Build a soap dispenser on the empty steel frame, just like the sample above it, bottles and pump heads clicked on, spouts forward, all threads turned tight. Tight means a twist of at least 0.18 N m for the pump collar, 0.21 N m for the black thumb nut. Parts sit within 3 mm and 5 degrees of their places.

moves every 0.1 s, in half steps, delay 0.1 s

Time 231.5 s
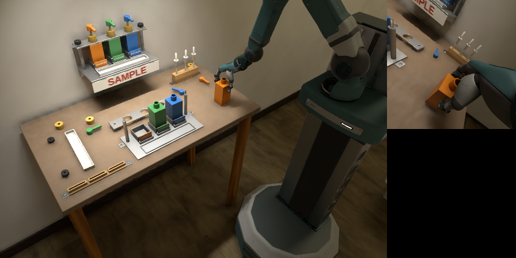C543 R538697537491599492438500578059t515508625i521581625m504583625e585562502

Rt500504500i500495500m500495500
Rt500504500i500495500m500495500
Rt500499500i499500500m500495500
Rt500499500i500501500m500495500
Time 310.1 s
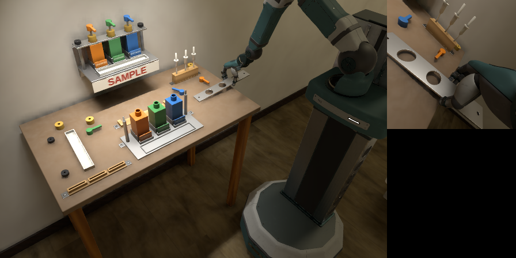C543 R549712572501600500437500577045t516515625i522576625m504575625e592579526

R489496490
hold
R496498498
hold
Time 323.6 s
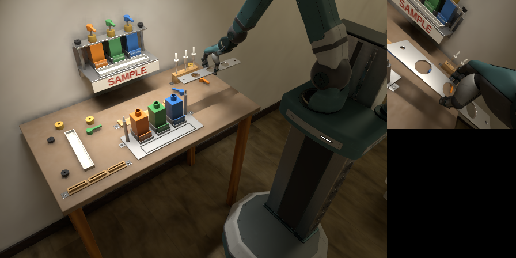C543 R522676540497600499438499578046t515516625i521577625m504577625e577551482

B516500500
B528500500
B539500500
B548500501
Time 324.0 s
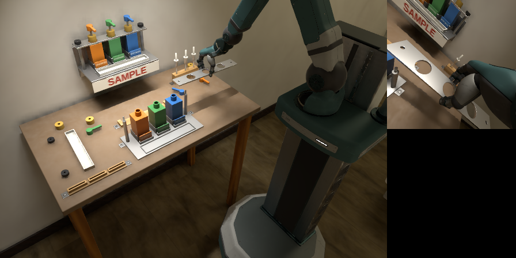C543 R515676534497600499438499578046t515516625i521577625m504577625e572551478

B555500501
B561500501
B565500501
B567500501
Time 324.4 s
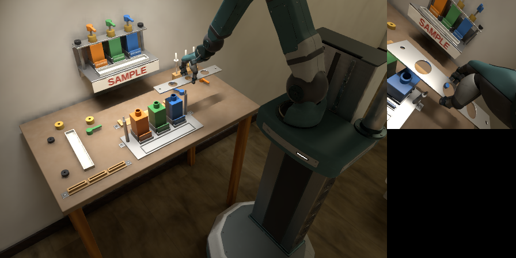C543 R496676519497600499437499578046t515516625i521577625m504577625e554551464

B566500501
B562500501
B557500501
B551500501
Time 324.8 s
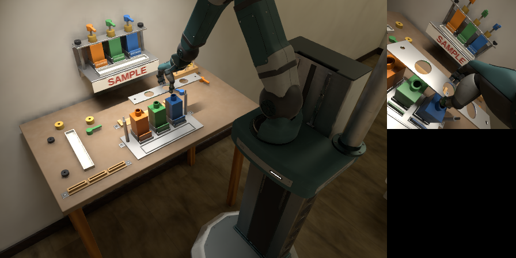C543 R473676502497600499437499578046t515516625i521577625m504577625e531551447

B542500501
B532500501
B520500500
B509500500
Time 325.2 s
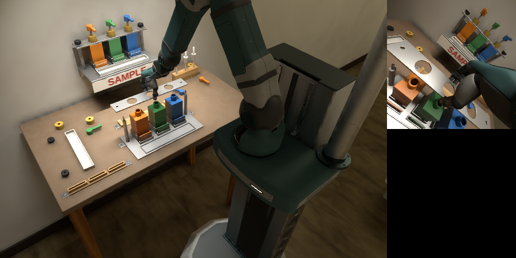C543 R459676492497600499437499578046t515516625i521577625m504577625e516551435

hold
hold
hold
Rt502537488i500476494m501486496
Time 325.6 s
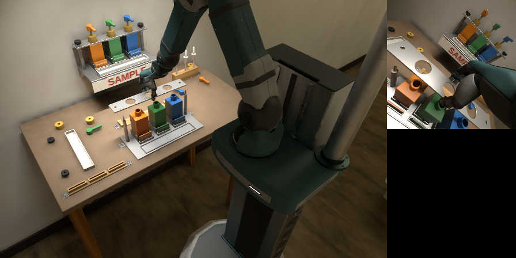C543 R459676491497600499437499578046t515516625i521577625m504577625e514551434

hold
hold
R516508495501500497500
R531518490
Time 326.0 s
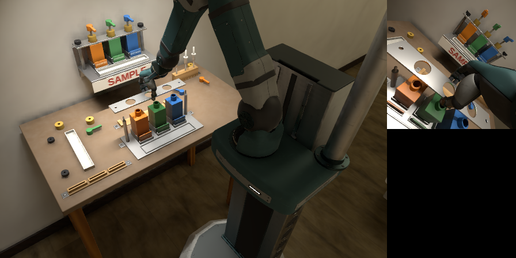C543 R459676491497600499437499578046t514516624i521577625m504577625e514551434

R531520490501500497500
R523518492501498497500
R514514496
R506512498
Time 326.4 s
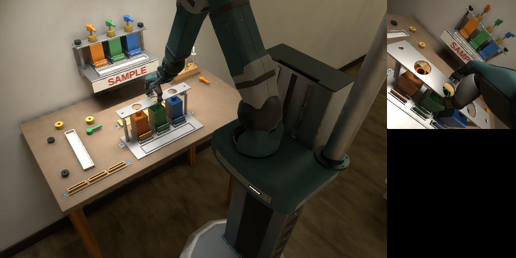C543 R465681489499600500437500577046t514516624i521577625m504577625e515552435

hold
R502502499500500500500
hold
hold
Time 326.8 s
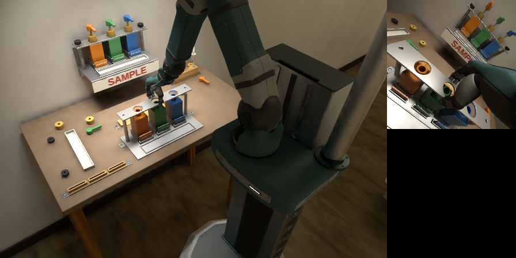C543 R465682489500600500437500577046t514516624i521577625m504577625e514553436

Rt504537488
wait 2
R500500500498502501500
R498500501498504501500
R499500503499504503500
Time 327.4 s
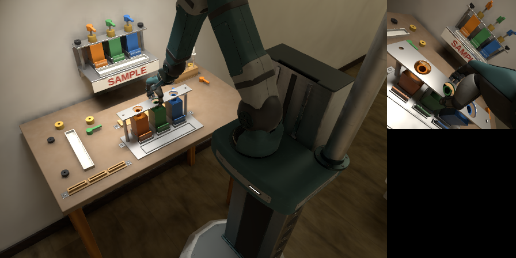C543 R465683489499600499437500578046t515516624i521577625m504577625e514553436

R500502500
R502508499
R502512499
R500516500
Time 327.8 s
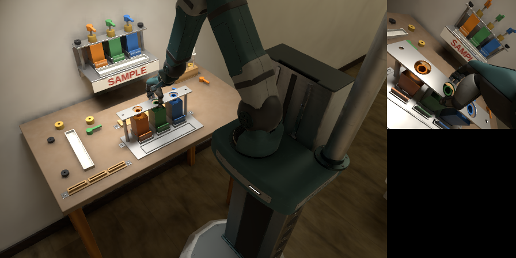C543 R465684489498600499438500579046t515516624i521577625m504577625e514553437

R500520500
R500518500
R500516500t505537489
R500508500
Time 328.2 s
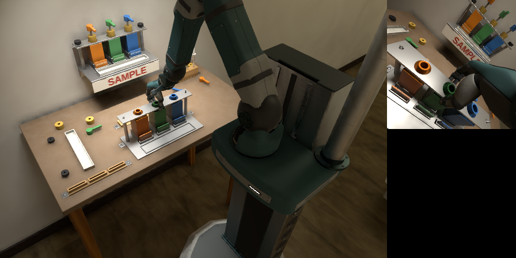C543 R465688489498600499438500579046t515516624i521577625m504577625e511556440

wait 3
R500502500t502520496i499488498m500493498
Rt500501500i500500501m500499500
R500502500t500498500i500502500m500502500
Rt500496500i500504500m500504500
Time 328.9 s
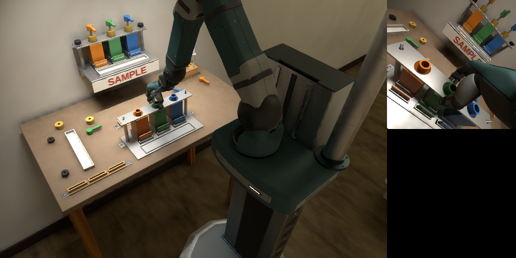C543 R465689489498600499438500579047t515515624i521578626m504577625e511557440

Rt500490499i500510499m500510499
R502496499t500489500i500511500m500511500
R500466500t500494500i500505500m500505500
R494434499t500500501
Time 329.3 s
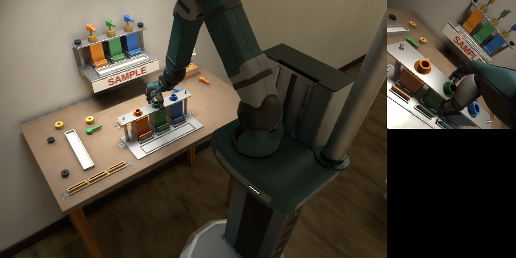C543 R465689489498600499438500579065t515506624i521587625m504587625e511556440

R472420489500494500500t500503500i500498500m500498500
R448426481500488500500
R421458472499482498500
R404492462499478498500
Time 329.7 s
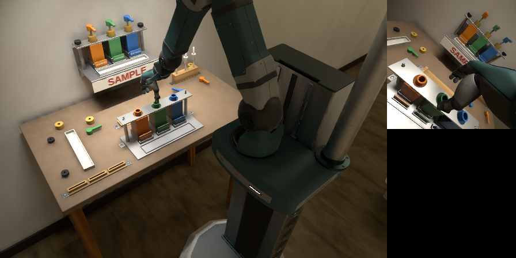C543 R460674487498600499435499576065t515507624i521587626m504587625e516549431

R399516453500476500500
R400524448501476502500
R404526443501478502500
R406526439500478500500
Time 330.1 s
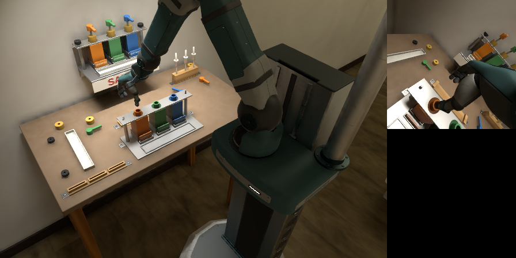C543 R439675478499600499423500564065t515507624i521587626m504587625e507553429

R408526433500478500500
R410526429501478502500
R415526423501480502500
R419526421500480500500
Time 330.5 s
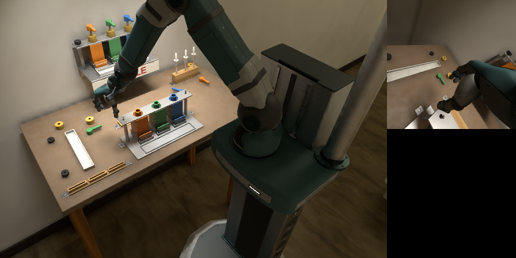C543 R420680465500600499413500550065t515507624i521587626m504587625e496559427

R422526419500480500500
R424526415501480502500
R428526410501480502500
R433526410501480502500
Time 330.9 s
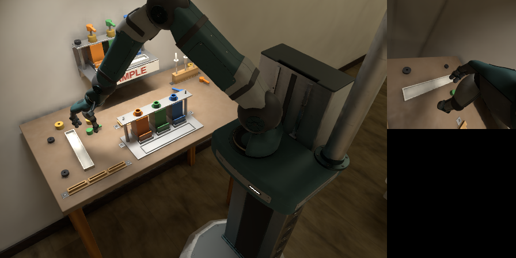C543 R403686449500600499407501536065t515507624i521587626m504587625e485566422

R438536411501480502500
R446548416500482500500
R456568428500486500500
R469580444499490503500
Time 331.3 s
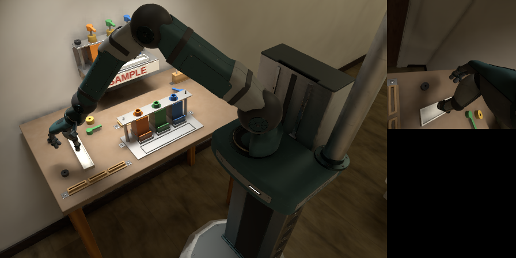C543 R390694431501600500402501522065t515507624i521587626m504587625e476575415

R483576466499494503500
R493560485
R500540496
R501524497
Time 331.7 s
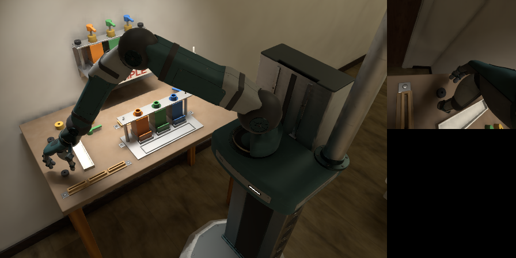C543 R385709423500600500401500517065t515507624i521587626m504587625e469588412

R499510498
R500504500
hold
hold
